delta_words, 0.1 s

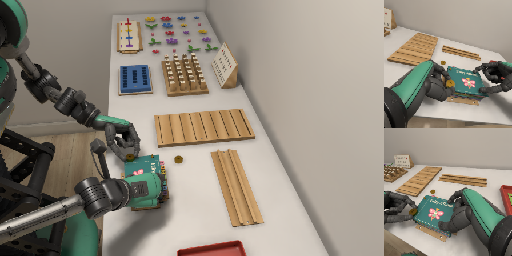R -109 659 606, -15 74 66, 97 -1 22, 37, tips 18 11 125, 16 84 125, 6 44 72, -10 41 65, -22 39 58. L -160 661 709, 37 64 -68, -87 -1 -49, 8, tips 16 -30 124, 18 -63 125, 6 -43 71, -10 -40 63, -21 -39 57. Base. Camera 719, 1 62 78, 100 -2 0

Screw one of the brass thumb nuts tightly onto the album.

R left 1 down 4 tipaway 0 open 1t497499500i499500500m500500500r500500500l501500499 L right 1 down 2 tipaway 0 close 8t502468487i502529487m500500498r500500498l501499498 B500500500
